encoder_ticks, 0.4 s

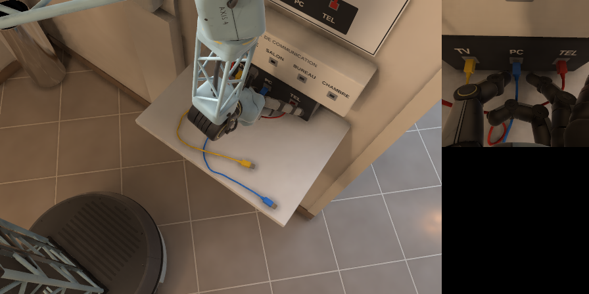R joints 42 76 5 108 -35 -51 83, 682 -301 939, 78 0 -63, -2 -100 -2, 25, tips 0 -19 176, 30 125 157, 0 29 178, -30 -26 120. Torso joints 859. Camera 163 -540 1780, 35 24 -91, 60 -80 2
2525,2917,2109,3275,1649,1468,2992,25,0,-19,176,30,125,157,0,29,178,-30,-26,120,859

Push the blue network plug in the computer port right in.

2536,2919,2111,3271,1620,1472,3006,25,0,-19,175,30,127,155,0,29,178,-30,-26,120,859
